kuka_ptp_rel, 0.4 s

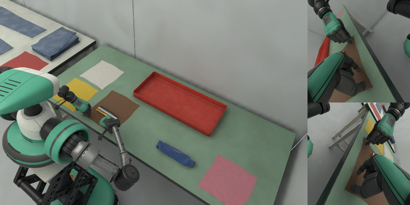R joints 23 61 -45 131 63 -50 -39, 353 -98 23, 27 2 -96, 5 100 3, 16, tips 15 25 125, 15 68 125, 6 44 74, -10 40 66, -21 39 60. L joints 66 69 -90 131 68 -35 -31, 351 96 23, 25 -3 -97, -4 100 -4, 15, tips 15 -26 124, 15 -68 125, 6 -44 74, -10 -40 66, -21 -39 60. Torso joints 253. Base. Camera -198 -805 1274, 55 36 -76, 58 -82 3

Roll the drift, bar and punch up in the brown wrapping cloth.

R: PTP_REL {A1 -0.59, A2 -0.86, A3 -0.87, A4 -1.74, A5 -0.65, A6 1.03, A7 -1.19}
R: GRIP(16.2)
L: PTP_REL {A1 -0.99, A2 -1.26, A3 -0.52, A4 -2.04, A5 -0.53, A6 1.06, A7 -0.70}
